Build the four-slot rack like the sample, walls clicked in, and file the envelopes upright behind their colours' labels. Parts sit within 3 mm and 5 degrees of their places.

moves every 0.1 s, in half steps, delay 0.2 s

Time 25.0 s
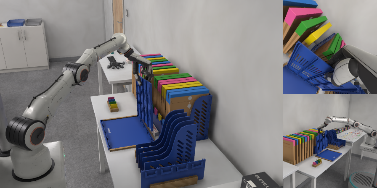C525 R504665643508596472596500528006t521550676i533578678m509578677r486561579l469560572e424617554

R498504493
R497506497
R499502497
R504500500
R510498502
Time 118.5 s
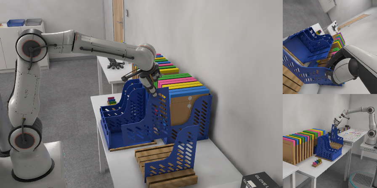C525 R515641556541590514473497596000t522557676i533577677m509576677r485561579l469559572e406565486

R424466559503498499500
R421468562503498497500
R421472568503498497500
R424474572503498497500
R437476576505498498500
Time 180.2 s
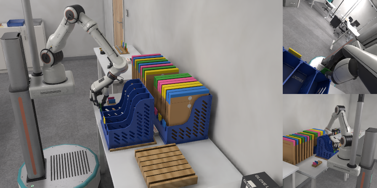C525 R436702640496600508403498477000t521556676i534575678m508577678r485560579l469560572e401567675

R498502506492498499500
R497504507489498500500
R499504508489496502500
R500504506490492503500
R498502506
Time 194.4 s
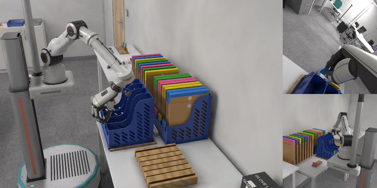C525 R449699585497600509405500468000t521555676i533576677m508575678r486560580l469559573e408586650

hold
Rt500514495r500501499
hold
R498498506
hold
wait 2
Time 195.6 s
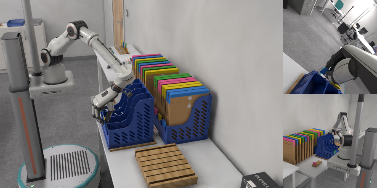C525 R449700585496600509406500465000t521555676i533576677m508575678r486561579l469559573e408586651

R507500503
R503504503
R499508502
R500504500500504500500
R502500501499510502500
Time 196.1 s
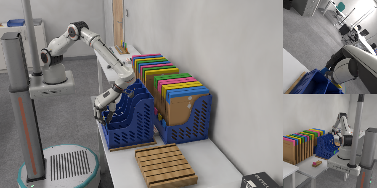C525 R451702585496600509407500462000t521555676i533576677m508575678r486561579l469559573e409587651

R503498499499514502500
R502500501499514502500
R499500502496508500500
R498502506492500499500t499514495i500495499
R499502508492498499500
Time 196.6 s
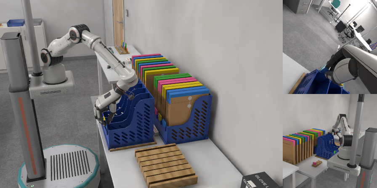C525 R452702585495600509404498471000t521555676i533576677m508575678r486561579l469559573e411591649

R499502508491498501500
R497502507489496502500
R496502509490494503500
R497500507495496502500
hold
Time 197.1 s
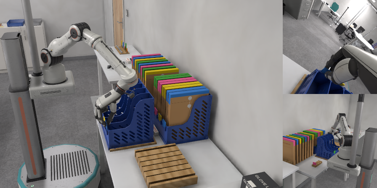C525 R452703586494600499405494469000t521555676i534576678m508575678r486561579l469559573e411588652

R497500501500500500500
hold
hold
R497504501503498499500
R496510499503496497500
R496514499
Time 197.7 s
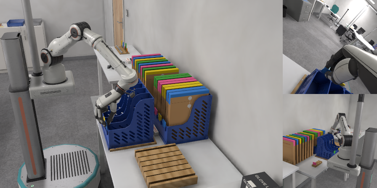C525 R452704586494600498406493468000t521555676i534576678m508575678r486561579l469559573e412588653

R497514501
R499510502
R499506502
hold
hold
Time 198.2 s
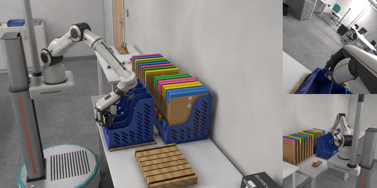C525 R452707586495600499406495466000t521555676i534576678m508574678r486561579l469559573e412589652

Rt500511497i499496498m500494497
Rt500504499i500499499m500498499
Rt500499500i500501500m500501500
Rt500499500i500501500
Rt500498500i500502500m500502500
Rt500497500i500502500m500502500
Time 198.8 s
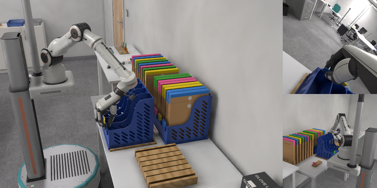C525 R452707586495600499406495466001t521555676i534577678m509576679r486561579l469559573e412589652

Rt500493500i500506500m500507499r500499502l500499502
Rt500492500m500507499r500496504l501497504
Rt500493500r500497508l501497508
Rt500499500l500499505
Rt501502500l500500503
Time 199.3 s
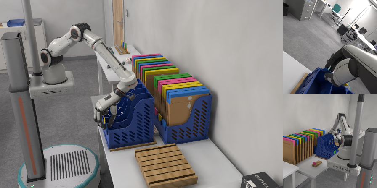C525 R452708586495600499406495466013t521548676i534583678m509582678r486559582l469557575e412589652

Rr500500503l501499503
Rt500502500i499500500r500500503l501499504
Rr500500503
Rr500500503l501500502
R497496501r500500503
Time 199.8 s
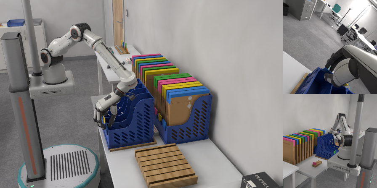C525 R452708586495600499406495466015t521548676i534584678m509584678r486557590l470555582e412589652

R499484502
R499470502500498500500
R501462509500496500500l500501500
R500462523501492503500
R500468551501482503500
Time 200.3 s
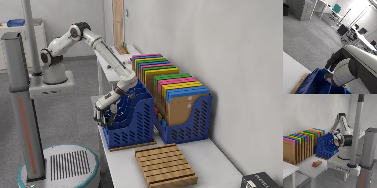C525 R452704586495600499406495465014t521548676i533584678m509584678r486557593l470555584e411587653

R499476577500474500500
R498482595500472500500
R498488602501470503500
R499494604501470503500
R498498606502472501500
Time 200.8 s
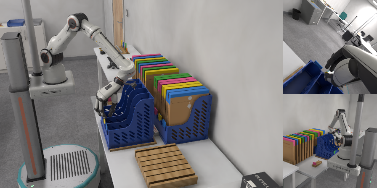C525 R452697601495600498414495449014t521548676i533584678m509584678r486557593l470556584e406575664

R494502605502472501500
R494504605502472501500
R495506603503472499500
R493510604504472500500
R493512604504470500500
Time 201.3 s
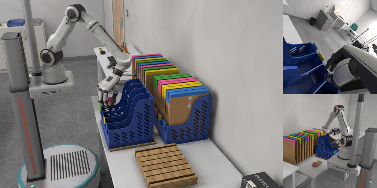C525 R452697630494600497432494427014t521548676i533584678m509584678r486557593l470556584e400565681

R492512600503470499500
R491514602503472499500
R491518602504472500500
R491520602504470500500
R490522599504470500500
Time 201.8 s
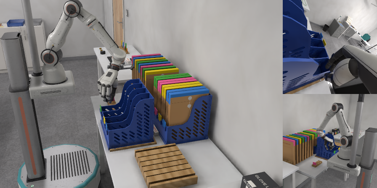C525 R450701659496600496456495411014t521548676i533584678m509584678r486557593l470556584e395560694

R490524599505468498500
R488524598505468498500
R488526598505468498500
R488528598505468498500
R489530596504468500500
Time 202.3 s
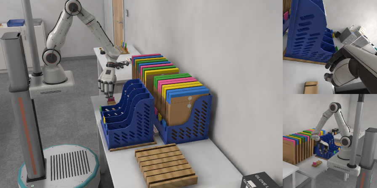C525 R448707687498600497484496401014t521548676i533584678m509584678r486557593l470556584e392560706

R489532596504466500500
R489534586505468498500
R489534573505470498500
R493526551504478500500
R498518529504486500500
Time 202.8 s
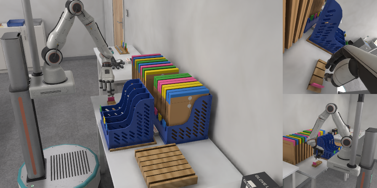C525 R445716714501600498515498401014t521548676i533584678m509584678r486557593l470556584e391562720

R501508513
hold
R501500498
hold
hold
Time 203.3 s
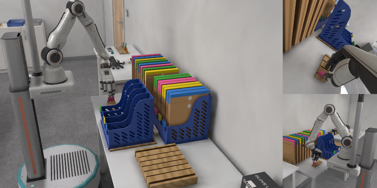C525 R444721722502600500527499404014t521548676i533584678m509584678r486557593l470556584e391564724

R500506500500498500500
R500516500
R498526499
R498530499502500501500
R498530499
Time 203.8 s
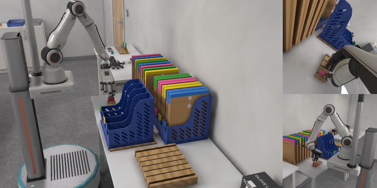C525 R444723722501600500528500404014t521548676i533584678m509584678r486557593l470556584e393565725

R499524497
R499512497500500500500
hold
hold
Rt500502500i500498500m500498500
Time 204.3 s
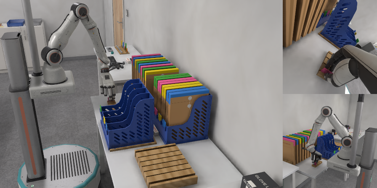C525 R444730722501600500528500404014t521548676i533584678m509584678r486557593l470556584e397570728

Rt500504500i500496500m500496500
Rm500496500
Rt500504500i500496500m500495500
Rt500503500i500496500m500495500
Rt500503500i500496500m500495500
Rt500504500i500495500m500495500
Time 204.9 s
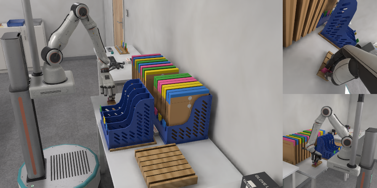C525 R444730722501600501527500404004t521553676i533579678m509579678r486557593l470556584e397570728

Rt500501500i500499500m500499500
Rt501506498i500499499m500498498r500500499l500500499
Rt501512496i499497498m500496497r500500496l500500496
Rt501515494i498494497m499493496l501501496
Rt501513496r500500496l501501496
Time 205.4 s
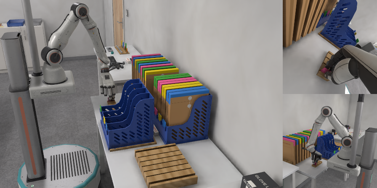C525 R444729722501600501527500404001t522555677i534577678m509576678r486557593l470556584e397570728

Rt501513496i499493498m499492497r500500496l501501497
Ri499494498r500500496l501501497
Rr500501496l500501497
Rr499501496l500501497
hold
